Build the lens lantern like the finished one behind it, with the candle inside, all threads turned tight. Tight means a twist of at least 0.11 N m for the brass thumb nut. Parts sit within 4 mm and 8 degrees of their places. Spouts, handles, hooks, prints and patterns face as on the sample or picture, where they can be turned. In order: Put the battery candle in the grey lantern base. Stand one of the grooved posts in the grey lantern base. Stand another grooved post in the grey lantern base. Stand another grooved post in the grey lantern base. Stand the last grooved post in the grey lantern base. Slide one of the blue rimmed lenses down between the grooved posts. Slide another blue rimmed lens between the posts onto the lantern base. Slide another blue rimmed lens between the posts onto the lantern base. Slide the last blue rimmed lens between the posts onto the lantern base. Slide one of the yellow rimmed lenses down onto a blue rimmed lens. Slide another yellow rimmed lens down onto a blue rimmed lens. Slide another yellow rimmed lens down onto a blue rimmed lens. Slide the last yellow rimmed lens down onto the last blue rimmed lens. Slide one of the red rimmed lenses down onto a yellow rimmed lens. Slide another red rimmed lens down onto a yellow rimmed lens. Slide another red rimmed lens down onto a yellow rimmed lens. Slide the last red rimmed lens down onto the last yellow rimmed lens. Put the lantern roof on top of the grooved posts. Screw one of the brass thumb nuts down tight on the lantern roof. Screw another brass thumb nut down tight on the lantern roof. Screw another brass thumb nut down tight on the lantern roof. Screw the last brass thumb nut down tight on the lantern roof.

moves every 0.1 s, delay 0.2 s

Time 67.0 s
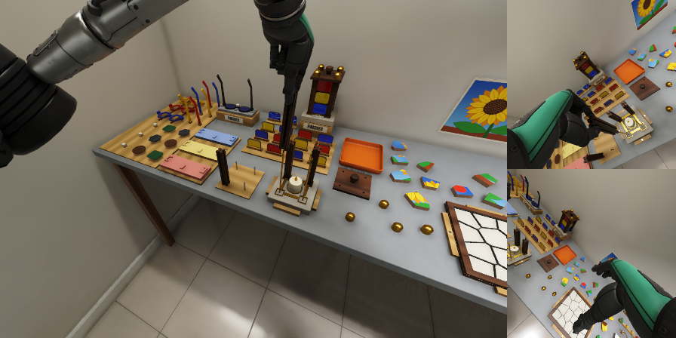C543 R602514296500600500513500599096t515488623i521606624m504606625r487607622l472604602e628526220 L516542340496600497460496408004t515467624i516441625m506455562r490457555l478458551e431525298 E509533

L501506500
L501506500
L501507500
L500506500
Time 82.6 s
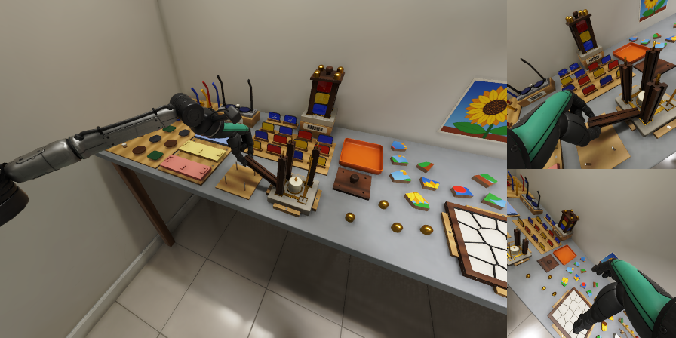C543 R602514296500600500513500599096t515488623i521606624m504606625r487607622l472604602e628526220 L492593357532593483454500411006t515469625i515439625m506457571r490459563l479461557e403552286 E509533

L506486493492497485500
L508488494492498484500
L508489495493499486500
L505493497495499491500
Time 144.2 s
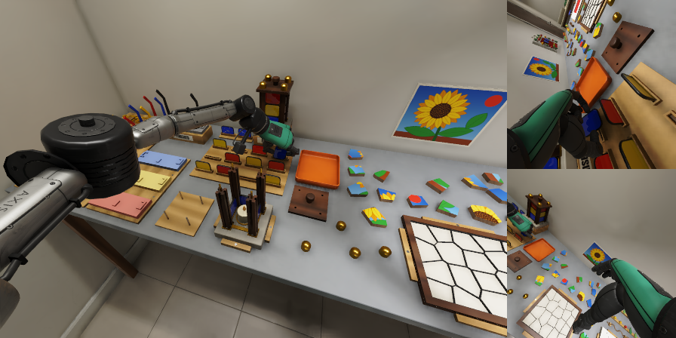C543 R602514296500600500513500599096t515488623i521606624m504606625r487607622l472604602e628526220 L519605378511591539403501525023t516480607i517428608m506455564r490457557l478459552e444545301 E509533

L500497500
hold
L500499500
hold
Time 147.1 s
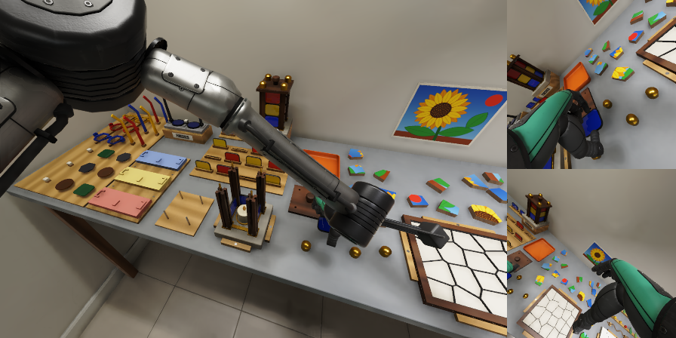C543 R602514296500600500513500599096t515488623i521606624m504606625r487607622l472604602e628526220 L541605302497600502485501401023t517480607i517428608m506455564r490457557l478459552e466513294 E509533

L499515473499487498500e508538506
L499521486499493499500e506536504
L500522494e500532504
L500517499e500524502
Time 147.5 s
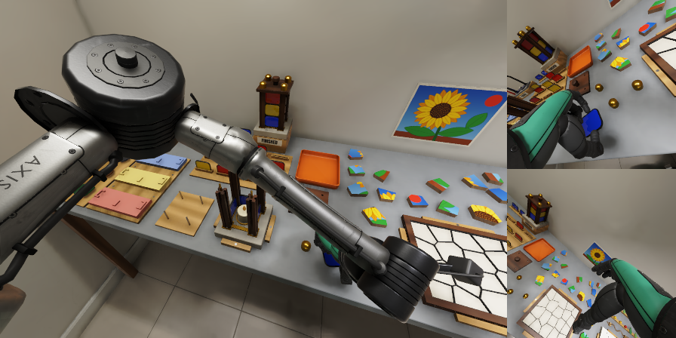C543 R602514296500600500513500599096t515488623i521606624m504606625r487607622l472604602e628526220 L541612293500600500502500400023t517480607i517428608m506455564r490457557l478459552e469528297 E509533

L499508500
L499502500
hold
hold
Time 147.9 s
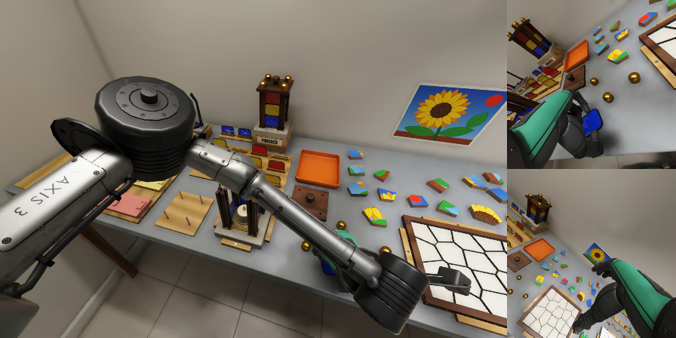C543 R602514296500600500513500599096t515488623i521606624m504606625r487607622l472604602e628526220 L541615292500600500502500400023t517480607i517428608m506455564r490457557l478459552e469535298 E509533

L500500500
L500503500e500506500
L500506500e498511501
L500508500e498514501
L500507500e499513500
L500506500e498512500
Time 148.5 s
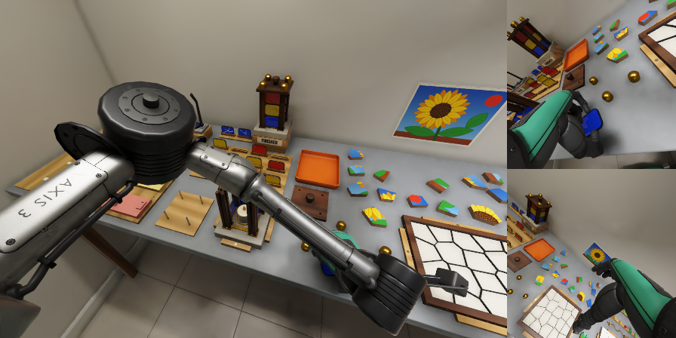C543 R602514296500600500513500599096t515488623i521606624m504606625r487607622l472604602e628526220 L541618292500600500502500400023t517480607i517428608m506455564r490457557l478459552e468538298 E509533

L500504500i500504498m500500501e498511500
L499504499t499497499r500500501l500500501e498509500
L499503499500500500500i500504499m500501502
Lt500497500m500501501
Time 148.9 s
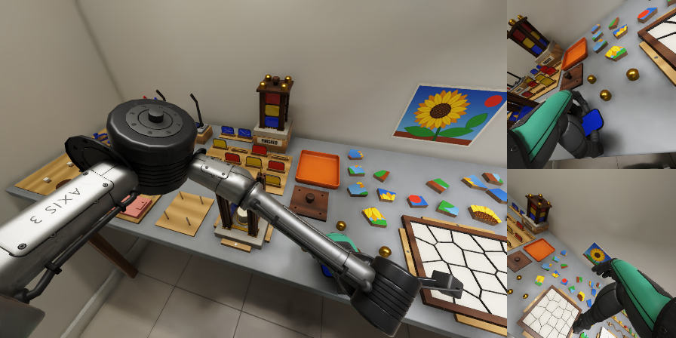C543 R602514296500600500513500599096t515488623i521606624m504606625r487607622l472604602e628526220 L541619293500600500502500400023t517480606i517428607m506455564r490457557l478459552e467542298 E509533

hold
Lm500500499r500500499l501500499
Lt500496499
hold
Lt500498500i500503500
Lt500500501i500501500m500500501r500500501l500500501
Lt500501500i500499500
Lt500502500i500498500
Lt499503500i499497500
Lt499504501i500496501
Lt498511508i498490509m500501503r500500502l500500502
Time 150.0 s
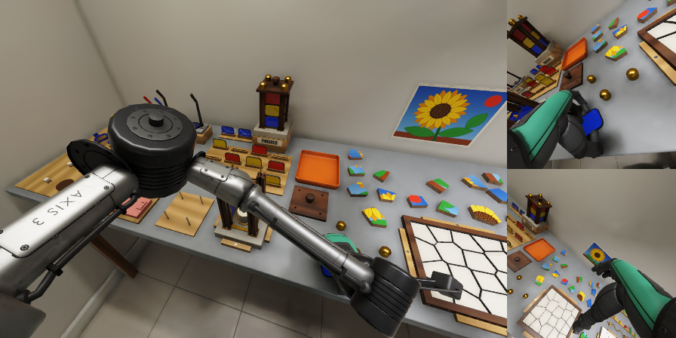C543 R602514296500600500513500599096t515488623i521606624m504606625r487607622l472604602e628526220 L541619293500600500502500400024t517480606i517426606m506456566r490458558l478459553e467542298 E509533

Lt498514510i499488511m500501505r500502503l500500503
L499504499t497515509i498487511m500500506r500502504l501502505
Lt497514506i499484508m500500505r500502504l501502503
Lt496514504i498483505l501501503
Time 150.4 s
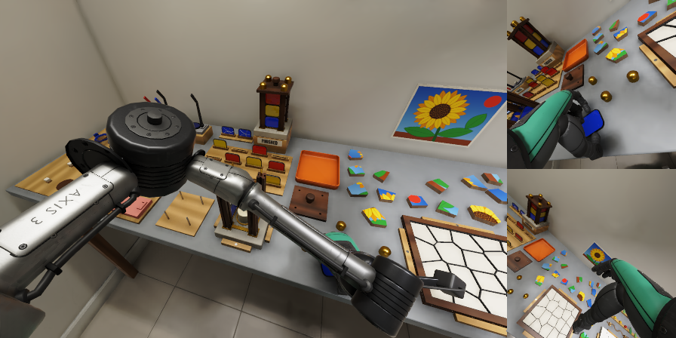C543 R602514296500600500513500599096t515488623i521606624m504606625r487607622l472604602e628526220 L542617293501600501502501400029t515485613i516424614m506457570r490459562l478460556e467542299 E509533

Lt497513503i499482504m500500502r500500502l500500502
Lt498512502i499481503r500500502
Lt499511501i499481502e499511500
Li499480501e498515500
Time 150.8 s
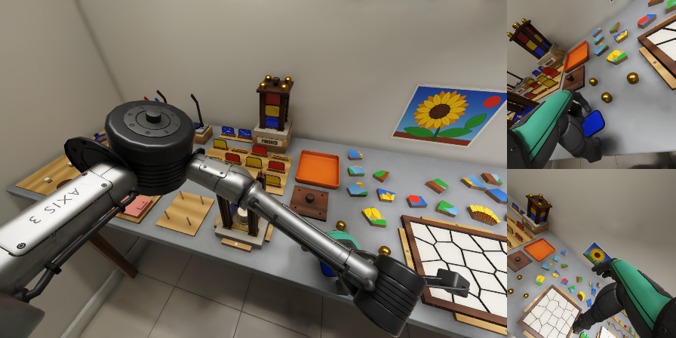C543 R602514296500600500513500599096t515488623i521606624m504606625r487607622l472604602e628526220 L542616293501600501502501400036t512490616i515421618m506457574r490460565l479461559e467541299 E509533

L497513501t501509500i499481500e497516500
L497511501t503508500i499482500e497514499
L498508501t503506500e495512500
L498502501499501501500t503504500i499491500e495511500
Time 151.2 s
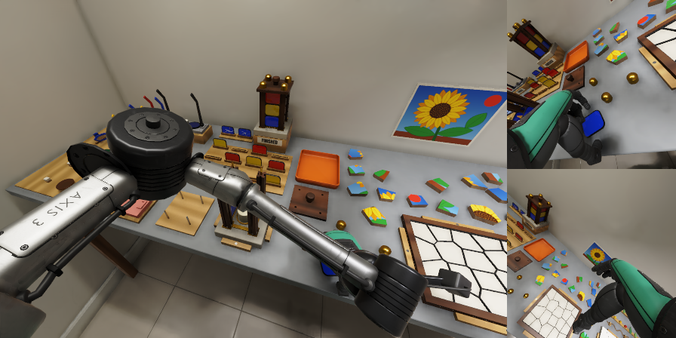C543 R602514296500600500513500599096t515488623i521606624m504606625r487607622l472604602e628526220 L542616293501600501502501400047t513495615i515408618m506457574r490460566l478461559e466545299 E509533

L499495502499502501500t503502500i499494500e493507501
L502490505499509500500t502500500i499500500
L506489508500520500500t500495500i500510499
L509492511500531500500t499494500i501512499
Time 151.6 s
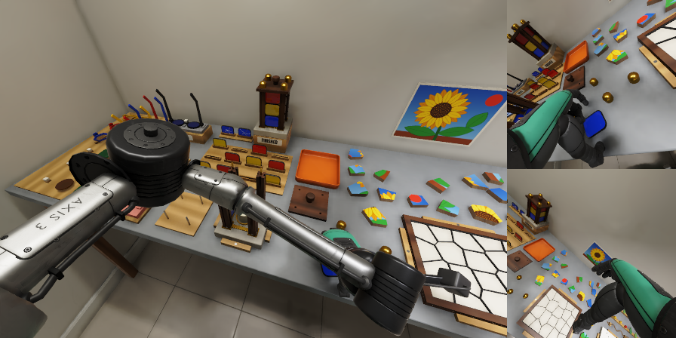C543 R602514296500600500513500599096t515488623i521606624m504606625r487607622l472604602e628526220 L541614293500600500497500400053t516497615i514402618m506457574r490460566l478461559e463547298 E509533

L510496511500539500500i501510499
L509497508500543500500e470484506
L506498503500544500500e471484504
L503497498499544499500e473485502
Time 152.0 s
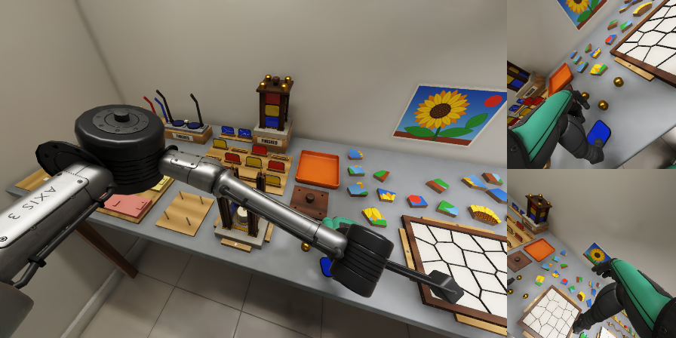C543 R602514296500600500513500599096t515488623i521606624m504606625r487607622l472604602e628526220 L546612298499600500443500418040t515491615i515415616m506457574r490460566l478461559e454541301 E509533

L499497494499545499500
L493498492500544499500
L489498490500542500500
L488498490500536500500
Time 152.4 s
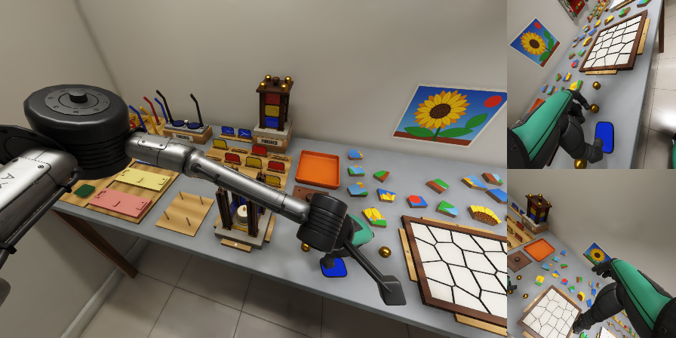C543 R602514296500600500513500599096t515488623i521606624m504606625r487607622l472604602e628526220 L545612296499600500409499459040t515491615i515415616m506457574r490460566l478461559e444535301 E509533

L489498493499528499500
L492499495499518499500
hold
hold
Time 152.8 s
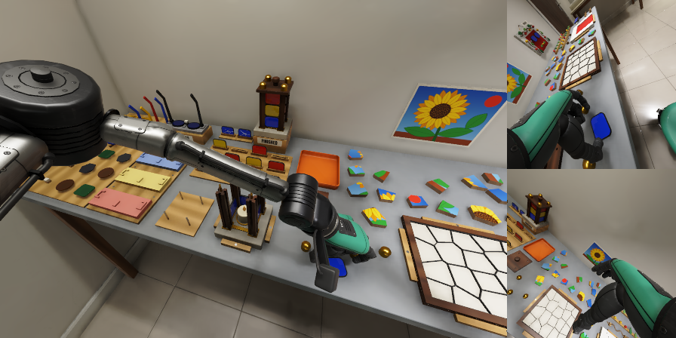C543 R602514296500600500513500599096t515488623i521606624m504606625r487607622l472604602e628526220 L541611293500600500400500499040t515491615i515415616m506457574r490460566l478461559e440530301 E509533

hold
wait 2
L499505500500498500500
L499511500500496501500e503502501
L499512499500496501500e505503501
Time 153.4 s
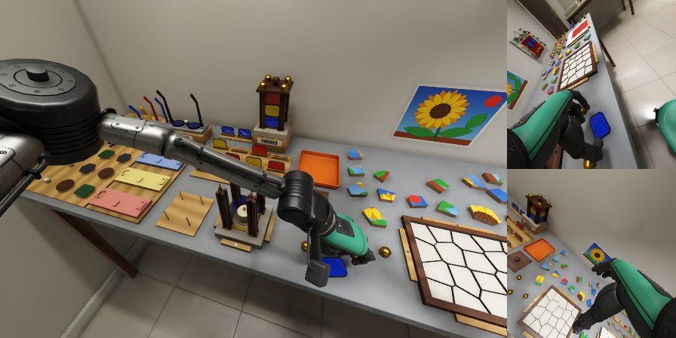C543 R602514296500600500513500599096t515488623i521606624m504606625r487607622l472604602e628526220 L541612293500600500400500500040t515491615i515415616m506457574r490460566l478461559e439530301 E509533

L500510499500497500500e503503501
L500507499
L500507499
hold
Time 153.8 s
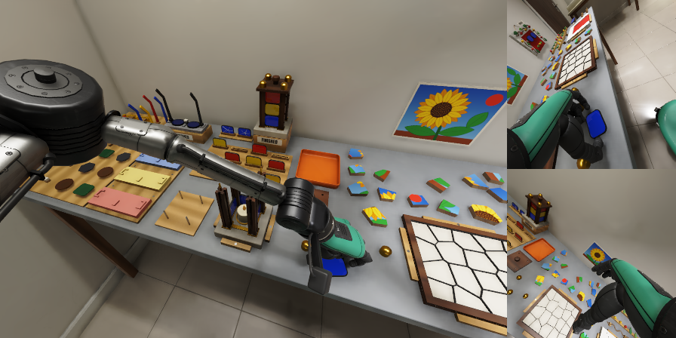C543 R602514296500600500513500599096t515488623i521606624m504606625r487607622l472604602e628526220 L541615292499600500400499496040t515491615i515415616m506457574r490460566l478461559e441531301 E509533

L500502500
hold
hold
L500503500t500498500i500502500
Lt501494500i501505500m500500498r500499498l500500499
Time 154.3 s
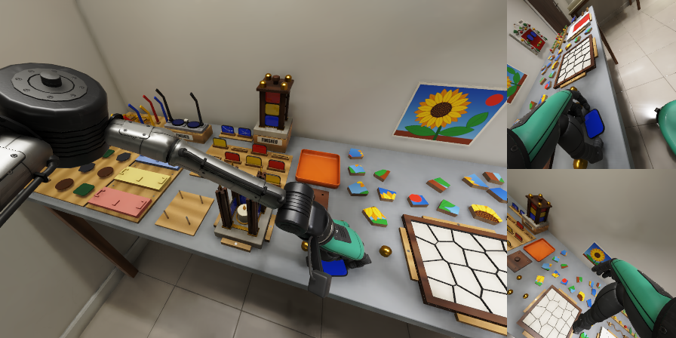C543 R602514296500600500513500599096t515488623i521606624m504606625r487607622l472604602e628526220 L541616292499600500400499495040t515491615i515416616m506457574r490460566l478461559e441531301 E509533

L500504500t501493500i501506500m500500497r500500497l501500497
Lm500500497r500500497
Lm500500497r500500497l501499497
Lt500496500m500500497r500500497
Li500502499m500500497r500500497l500500498
Lm500500497r500499497l500500498
L499503500
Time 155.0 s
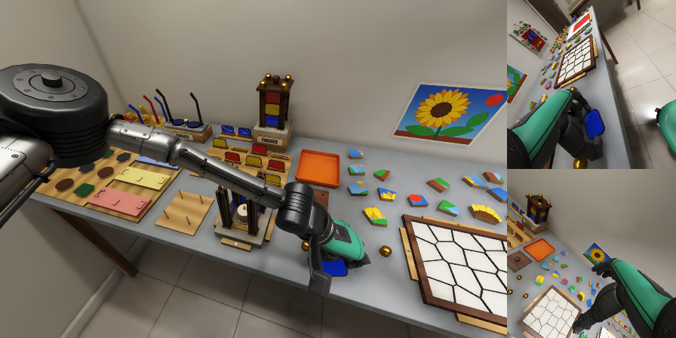C543 R602514296500600500513500599096t515488623i521606624m504606625r487607622l472604602e628526220 L541616292499600500400499495034t515487615i515420616m507457569r490460561l479460555e441532301 E509533

Lt500497499i500501499m500500497l500499498
Lm500499498r500499499
hold
Lt501498499i500501499r499499499
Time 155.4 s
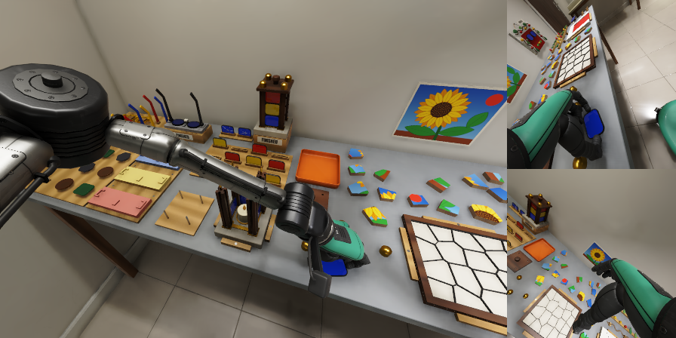C543 R602514296500600500513500599096t515488623i521606624m504606625r487607622l472604602e628526220 L541616292499600500400499495032t515486614i515422615m507456565r490459558l478459553e441532301 E509533

hold
hold
Lt500499499i500501499
hold
L500501500
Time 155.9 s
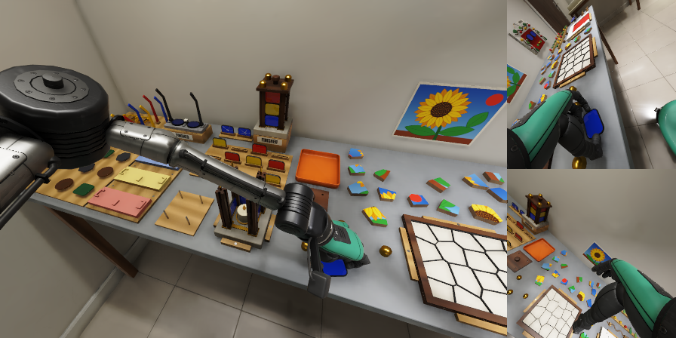C543 R602514296500600500513500599096t515488623i521606624m504606625r487607622l472604602e628526220 L541617292499600500400499496030t515484612i515423612m507456565r490458557l478459552e441532301 E509533

Lt500499499i500501499
hold
L500501500
L500502500
Lt500498499i500501499
L499502500
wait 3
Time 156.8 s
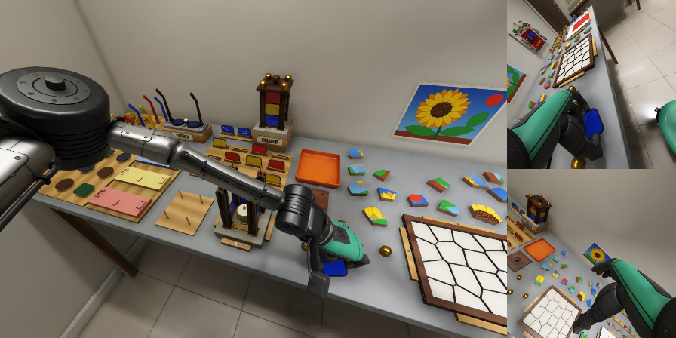C543 R602514296500600500513500599096t515488623i521606624m504606625r487607622l472604602e628526220 L541617292499600500400499496030t515484610i515422611m507456565r490458557l478459552e441533301 E509533

hold
hold
L500502500
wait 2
L499498500
L499495500
L500492500i500502499
L500491500
L500490500
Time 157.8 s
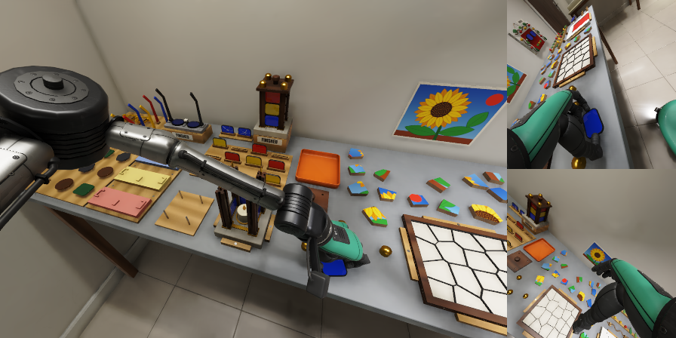C543 R602514296500600500513500599096t515488623i521606624m504606625r487607622l472604602e628526220 L541616292499600500400499496030t515483610i515422611m507456565r490458557l478459552e441532301 E509533

L500490500
L500491500
L500492500i500502500
L500495500
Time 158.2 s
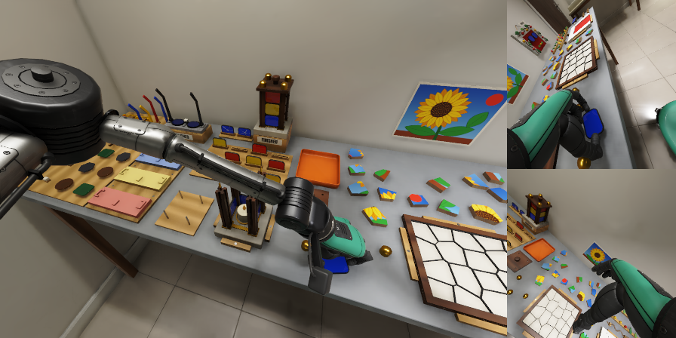C543 R602514296500600500513500599096t515488623i521606624m504606625r487607622l472604602e628526220 L541613292499600500400499496030t515484610i515422611m507456565r490458557l478459552e440530301 E509533

L500497500
hold
hold
hold
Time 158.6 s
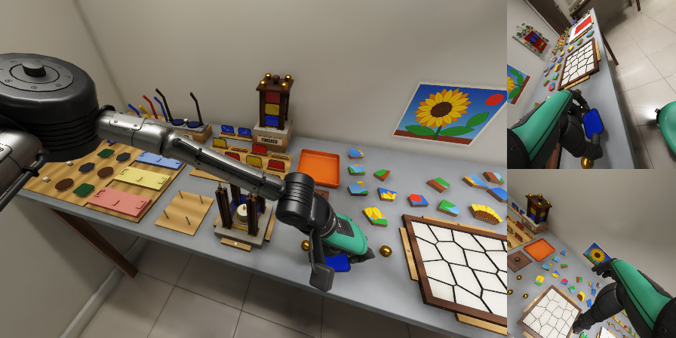C543 R602514296500600500513500599096t515488623i521606624m504606625r487607622l472604602e628526220 L541611292499600500400499496030t515484610i515422611m507456565r490458557l478459552e440529300 E509533

L495501492498506501500
L490502485497513501500
L487503480496517501500t501498499
L486504480495517501500
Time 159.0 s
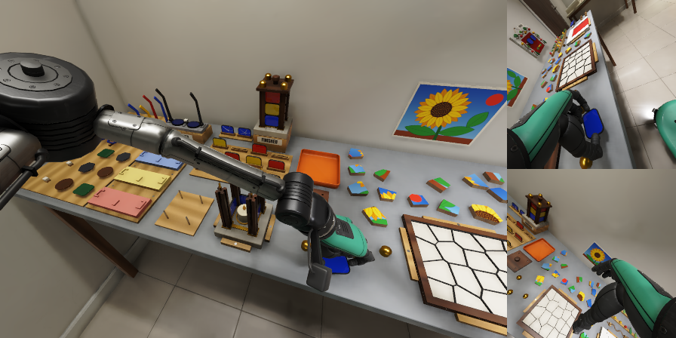C543 R602514296500600500513500599096t515488623i521606624m504606625r487607622l472604602e628526220 L538611288498600497400498507030t515484610i515422611m507456565r490458557l478459552e439529300 E509533

L488507483495514501500
L491510487497511501500
L495508493
L498503498499502500500
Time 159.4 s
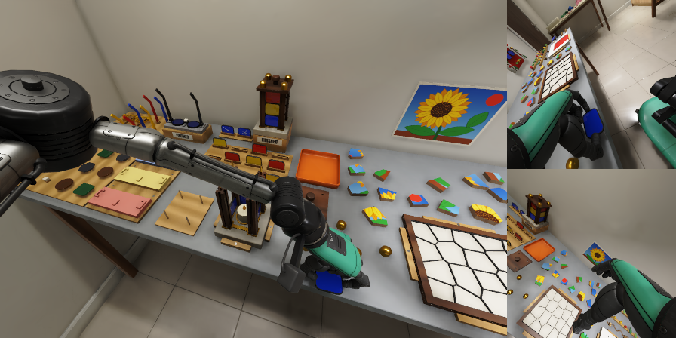C543 R602514296500600500513500599096t515488623i521606624m504606625r487607622l472604602e628526220 L534614282496600492403498524030t516484610i515422611m507456565r490458557l478459552e436534300 E509533

L500500500t499499500
hold
hold
L500503500e503497500
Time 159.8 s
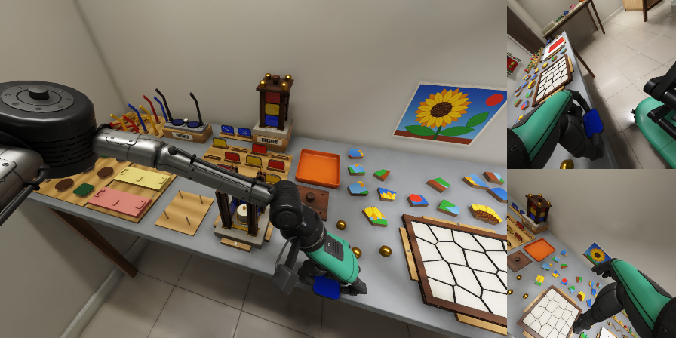C543 R602514296500600500513500599096t515488623i521606624m504606625r487607622l472604602e628526220 L534615281496600491404498526030t515484610i515423611m507456565r490458557l478459552e435536300 E509533

L500507500e504499500
L500507501e503502500
L500506500e501504500
L500503500
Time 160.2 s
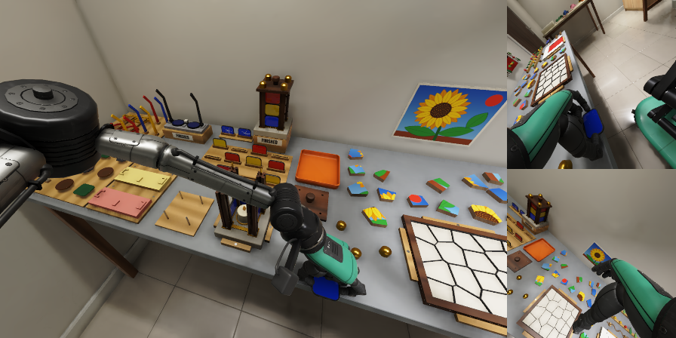C543 R602514296500600500513500599096t515488623i521606624m504606625r487607622l472604602e628526220 L534617282496600491404498526030t515484610i515423611m507456565r490458557l478459552e436536301 E509533

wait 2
Li500501500
Lt500499500
Lt500500501i500500501
Lt499501503i500499503
Lt499502503i500498504
Lt499503505i500497505
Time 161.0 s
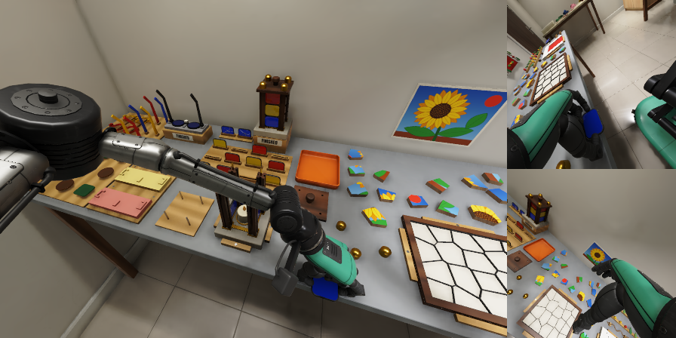C543 R602514296500600500513500599096t515488623i521606624m504606625r487607622l472604602e628526220 L534618282496600492403499526030t515484611i516423612m507456565r490458557l478459552e436536301 E509533

Lt499506508i499493508m500500501r500500501l500500501
Lt498507507i499490508m500501505r500500502l500500503
Lt499509505i500487506m500501507r501503504l500501503
Lt497510503i500485504m500500506r500501506l500500503
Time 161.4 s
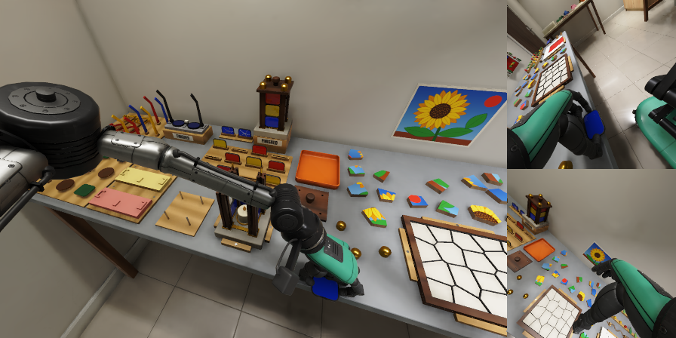C543 R602514296500600500513500599096t515488623i521606624m504606625r487607622l472604602e628526220 L535616282497600492403499526030t514485618i516423619m507456568r490458559l478459554e436536301 E509533

Lt498509500i499483502m500500504l500500502
Lt498510500i499482501r500499503
Lt498509499i498481500m500500502r500500502l500500502
L499509499t501505499i498481500
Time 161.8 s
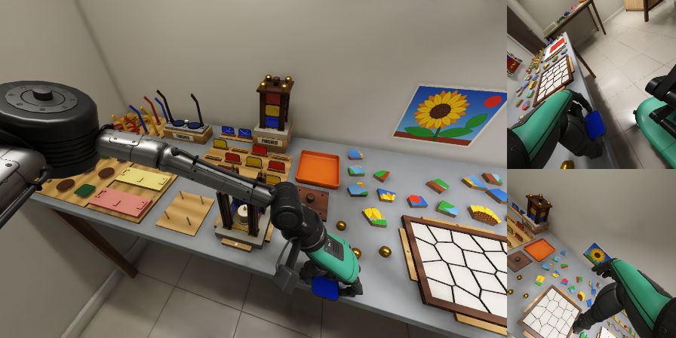C543 R602514296500600500513500599096t515488623i521606624m504606625r487607622l472604602e629526220 L535616282498600492403500526038t513491619i516420621m506457573r490459564l478459557e436536301 E509533

L499507499t500503499i498480499l501500501
L500504499t501501499i498480499l501501501
L501500499t497499499
L501493499t498499499i499492499
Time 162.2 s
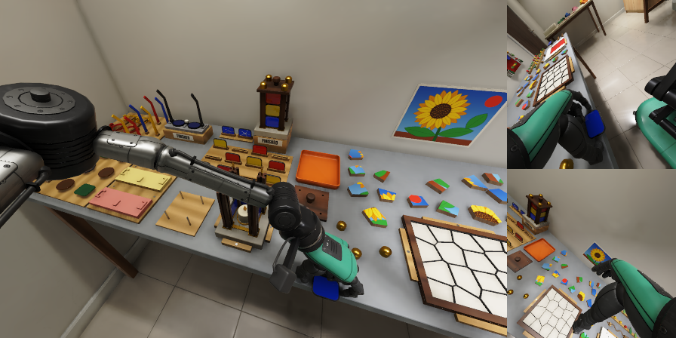C543 R602514296500600500513500599096t515488623i521606624m504606625r487607622l472604602e628526220 L534616282497600491403500526050t513495617i514403620m506456574r490460566l478460559e435536300 E509533

L500485500t501500501i499500500l500501501
L500478500501500501500t504499502i501511500
L500477500i501514501
L500478500t500499501i501511500
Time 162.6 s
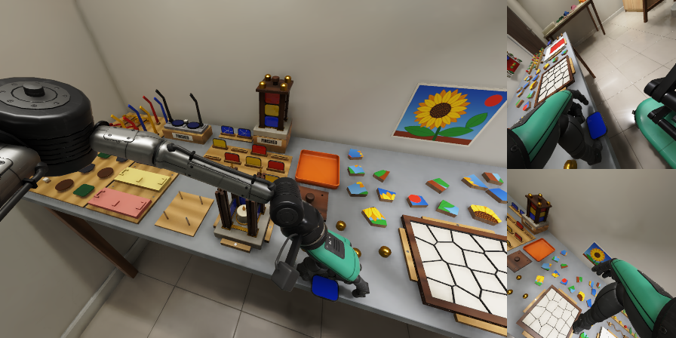C543 R602514296500600500513500599096t515488623i521606624m504606625r487607622l472604602e628526220 L534611282496600492404498526050t513494618i514402620m506456574r490460566l478461560e434533300 E509533

L500481500t500500501
L500488500t501500501
Lt500499500e500496500
hold
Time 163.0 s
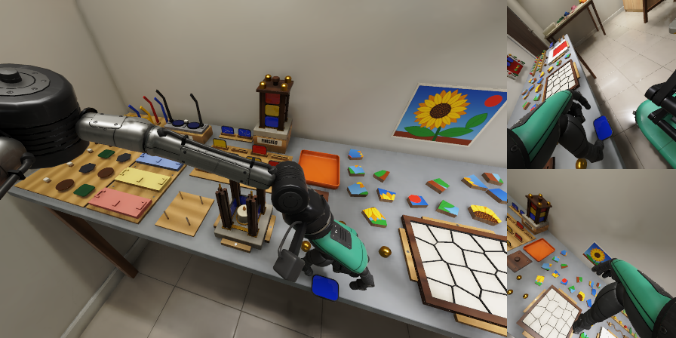C543 R602514296500600500513500599096t515488623i521606624m504606625r487607622l472604602e628526220 L534603282496600492404498526044t515493620i515413620m506456574r490460566l478461560e433530300 E509533

Lt500500499
Lt501501500
B499499500
B496496500
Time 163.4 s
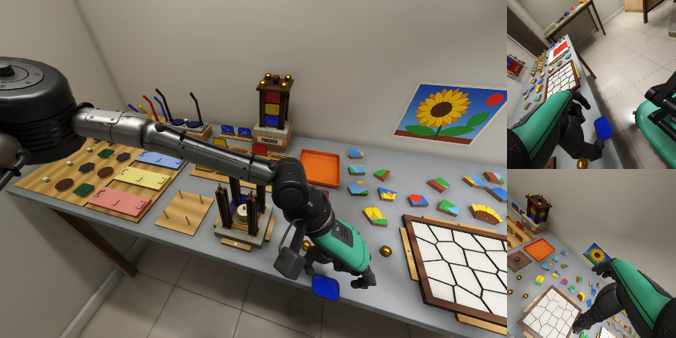C543 R602514296500600500513500599096t515488623i521606624m504606625r487607622l472604602e628526220 L534603281496600492404498526043t515493619i515413620m506456574r490460566l478461560e433529300 E509533

B491491500
B487486500
B483480500
B479476500
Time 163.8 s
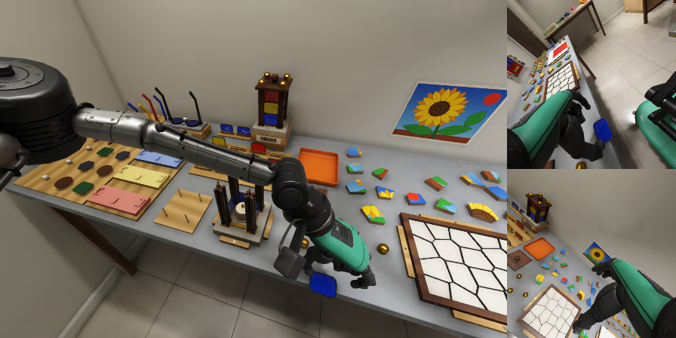C543 R602514296500600500513500599096t515488623i521606624m504606625r487607622l472604602e629526219 L534603281496600492404498526044t515493619i515413620m506456574r490460566l478461560e434529299 E509533

B475472500
B472469500
B469465500
B467463500
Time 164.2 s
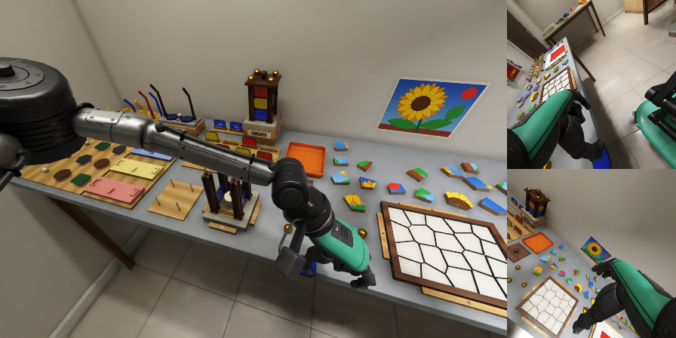C543 R602514296500600500513500599096t515488623i521606624m504606625r487607622l472604602e628526220 L534603281496600492404498526044t515493619i515413620m506456574r490460566l478461560e434529299 E509533

B465461500
B464460500
B463459500
B464459500
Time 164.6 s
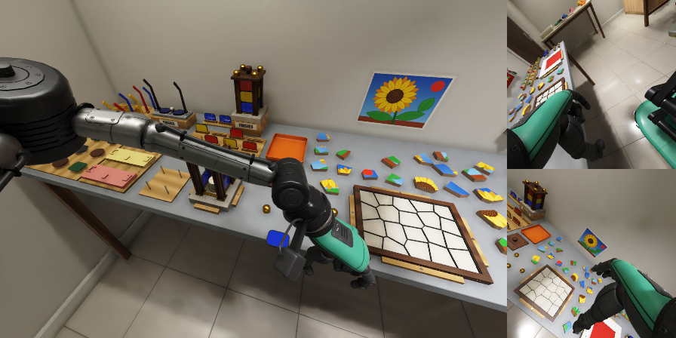C543 R602514296500600500513500599096t515488623i521606624m504606625r487607622l472604602e626526222 L534603281496600492404498526044t515493619i515413620m506456574r490460566l478461560e432529302 E509533

B464459500
B466461500
B467463500
B469466500
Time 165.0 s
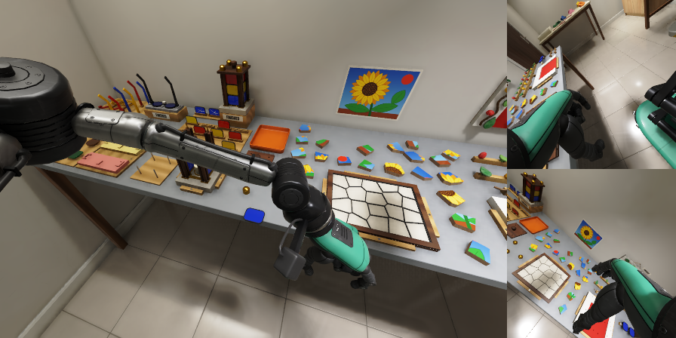C543 R602514296500600500513500599096t515488623i521606624m504606625r487607622l472604602e628526220 L534603281495600492404498526044t515493619i515413620m506456574r490460566l478461560e433529300 E509533

B472469500
B476472500
B479476500
B483481500
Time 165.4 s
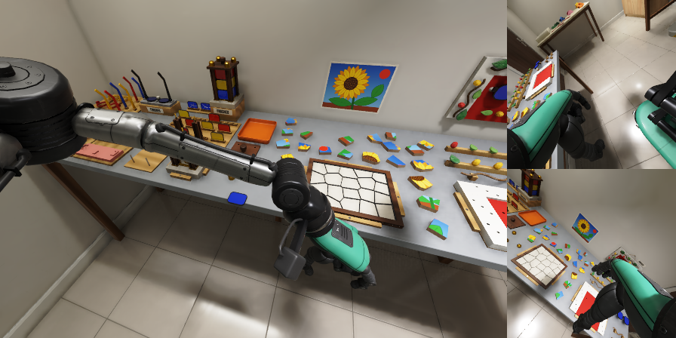C543 R602514296500600500513500599096t515488623i521606624m504606625r487607622l472604602e628526220 L534603281495600492404498526044t515493619i515413620m506456574r490460566l478461560e433529300 E509533

B487486500
B492491500
hold
hold
